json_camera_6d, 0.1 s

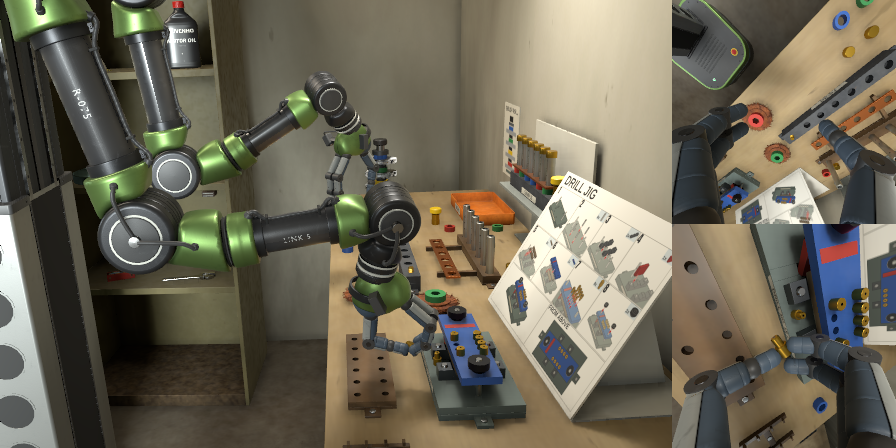R 120 199 962, 46 84 28, 87 -37 -32, 3, tips 0 -11 129, 12 11 131, -12 6 130. L 42 -70 1374, 5 96 29, 75 -22 63, 78, tips 0 48 146, 12 -47 147, -12 -47 147. Base. Camera 531, -4 -96 -29
{"right": {"position": [0.120, 0.199, 0.962], "rotation": [0.161, -0.395, 0.904, 0.871, -0.374, -0.319], "gripper": 0.003, "thumb": [0.000, -0.011, 0.129], "index": [0.012, 0.011, 0.131], "middle": [-0.012, 0.006, 0.130]}, "left": {"position": [0.042, -0.070, 1.374], "rotation": [-0.664, -0.184, 0.725, 0.747, -0.223, 0.627], "gripper": 0.078, "thumb": [0.000, 0.048, 0.146], "index": [0.012, -0.047, 0.147], "middle": [-0.012, -0.047, 0.147]}, "base": [0.000, 0.000, 0.000]}

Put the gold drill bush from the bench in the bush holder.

{"right": {"position": [0.098, 0.200, 0.946], "rotation": [0.514, -0.448, 0.732, 0.763, -0.152, -0.629], "gripper": 0.000, "thumb": [0.000, -0.009, 0.128], "index": [0.012, 0.008, 0.130], "middle": [-0.012, 0.007, 0.129]}, "left": {"position": [0.042, -0.070, 1.375], "rotation": [-0.664, -0.185, 0.725, 0.747, -0.222, 0.627], "gripper": 0.079, "thumb": [0.000, 0.048, 0.146], "index": [0.012, -0.047, 0.147], "middle": [-0.012, -0.047, 0.147]}, "base": [0.000, 0.000, 0.000]}
